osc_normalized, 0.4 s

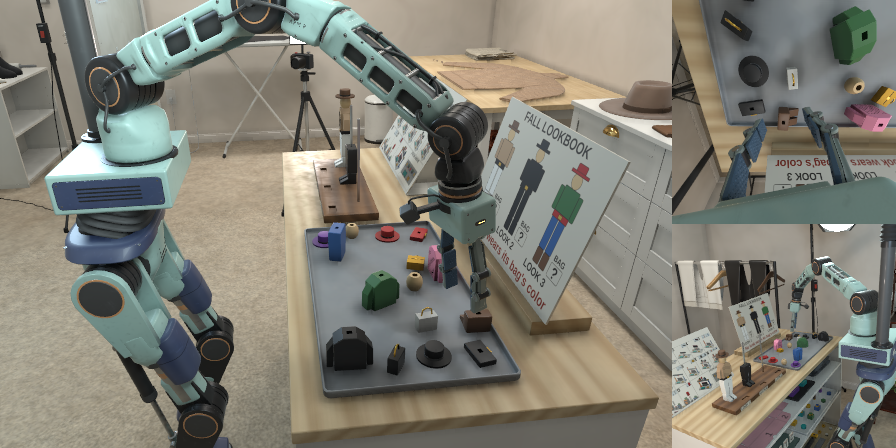R 606 -343 96, 14 5 -99, -30 95 1, 66. Base. Camera 319 -1039 586, 9 89 -45, 99 -11 -2

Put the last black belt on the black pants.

[0.053, -0.351, -0.241, 0.007, -0.018, -0.170, 0.04, 0.000, 0.000, 0.000]
